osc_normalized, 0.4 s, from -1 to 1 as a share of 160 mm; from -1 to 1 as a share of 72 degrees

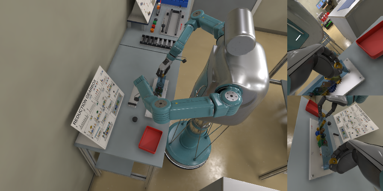R 363 -142 102, -1 0 -100, 67 74 -1, 19, tips 12 30 124, 22 63 125, 4 66 125. L 366 136 101, -1 0 -100, 100 -4 -1, 18, tips 15 -28 124, 23 -62 126, 4 -60 126. Base. Camera 342 798 1180, 9 -56 -82, -97 -23 5

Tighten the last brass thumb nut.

[0.006, 0.004, 0.007, 0.004, -0.008, -0.178, 0.92, 0.010, 0.013, -0.001, -0.005, -0.013, -0.002, 0.000, -0.021, -0.009, 0.000, 0.000, 0.000, 0.000, 0.000, 0.000, 0.94, 0.009, -0.005, -0.001, -0.006, 0.002, -0.001, 0.000, 0.000, 0.000, 0.000, 0.000, 0.000]
